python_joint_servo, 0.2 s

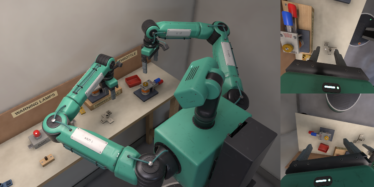R joints 114 40 -88 104 -67 102 47, 524 -172 241, -1 0 -100, -34 94 0, 110. L joints 95 25 -81 94 96 -100 -21, 585 61 133, 0 -1 -100, -100 2 0, 50. Torso joints 556. Base. Camera -247 549 1041, 55 -46 -69, -66 -75 -2
right.servo_j([1.995, 0.705, -1.541, 1.820, -1.176, 1.785, 0.820])
right.gripper.move(0.110)
left.servo_j([1.662, 0.431, -1.414, 1.648, 1.668, -1.746, -0.362])
left.gripper.move(0.050)
torso.move(0.556)
base.move(0.000, 0.000, 0.000)

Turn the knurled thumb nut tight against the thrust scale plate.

finish()
